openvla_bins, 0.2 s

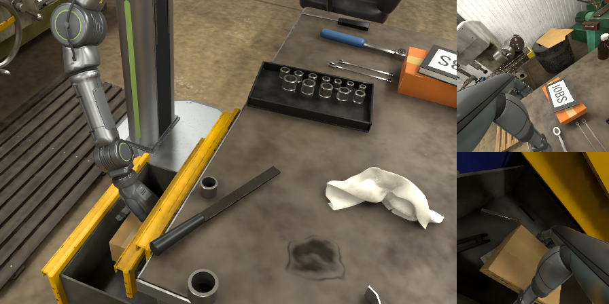R -240 216 1269, -24 79 56, 91 39 -15, 114, tips 18 -21 144, 27 139 142, 5 129 149, -15 129 143, -38 133 116. L 500 -519 1067, -7 73 68, -93 -30 22, 114, tips 18 13 147, 25 -124 148, 5 -124 149, -15 -125 145, -33 -123 122. Camera 1516, 7 -73 -68

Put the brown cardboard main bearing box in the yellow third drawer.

128 125 125 128 128 128 255 128 128 128 128 128 128 128 128 128 128 128 128 128 128 128 128 128 128 128 128 128 255 128 128 128 128 128 128 128 128 128 128 128 128 128 128 128
